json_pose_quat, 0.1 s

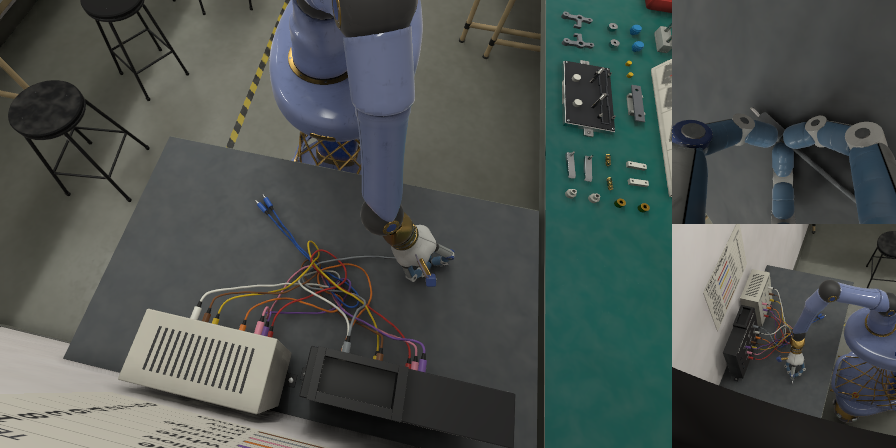R 429 330 5, -4 54 -84, 6 -84 -54, 7, tips 0 -15 132, 8 4 133, -9 4 133. Base. Camera 727 165 809, -39 -7 -92, -22 98 2
{"arm": {"position": [0.429, 0.330, 0.005], "rotation": [0.283, -0.959, -0.035, 0.011], "gripper": 0.007, "thumb": [0.000, -0.015, 0.132], "index": [0.008, 0.004, 0.133], "middle": [-0.009, 0.004, 0.133]}, "base": [0.000, 0.000, 0.000]}

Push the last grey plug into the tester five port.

{"arm": {"position": [0.429, 0.331, 0.005], "rotation": [0.282, -0.959, -0.035, 0.011], "gripper": 0.000, "thumb": [0.000, -0.012, 0.131], "index": [0.005, 0.002, 0.130], "middle": [-0.005, 0.003, 0.130]}}
